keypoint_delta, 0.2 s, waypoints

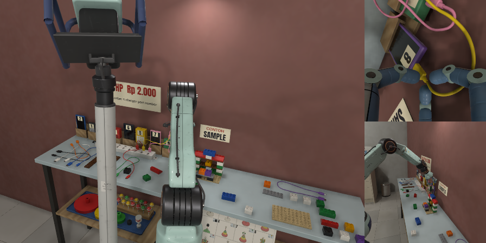R 39 642 1355, 21 80 57, 28 -61 74, 16, tips 0 -17 132, 13 8 132, -13 8 132. Base. Camera 829, 1 39 92, 100 -4 0

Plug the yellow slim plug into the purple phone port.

R497489491498504495502495505t500498501i503502501m496502501
